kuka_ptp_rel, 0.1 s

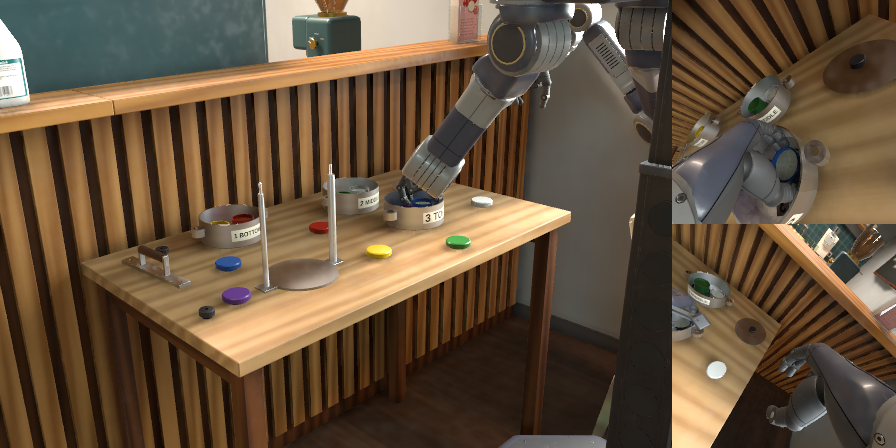R joints 77 42 -54 125 45 -103 10, 401 -320 255, 0 0 -100, 100 0 0, 53, tips 15 13 124, 24 81 125, 6 81 125, -10 40 66, -22 39 59. L joints -3 39 -65 72 -2 -85 81, 504 -37 37, 0 0 -100, -96 -28 -1, 52, tips 15 -13 124, 24 -80 125, 6 -81 125, -10 -43 56, -22 -42 51. Torso joints 622. Base. Camera -556 1218 579, 69 -63 -34, -68 -73 -2

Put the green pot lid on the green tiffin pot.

R: GRIP(52.7)
L: PTP_REL {A1 0.07, A2 0.50, A3 0.47, A4 1.19, A5 0.36, A6 -1.34, A7 -0.68}
L: GRIP(53.1)
